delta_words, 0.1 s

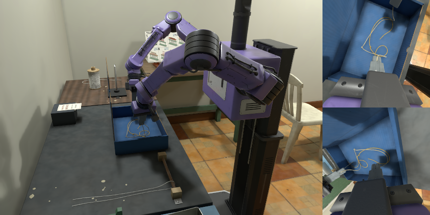R -135 531 1189, 2 89 -45, -5 45 89, 0. L -91 530 1007, -17 89 43, 93 0 37, 0. Base. Camera 626, 0 42 91, 100 0 0

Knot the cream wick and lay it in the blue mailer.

R right 9 down 46 near 1 tipaway 5 cw 1 L right 8 down 47 away 6 tipnear 4 tipright 2 close 1 B500500500
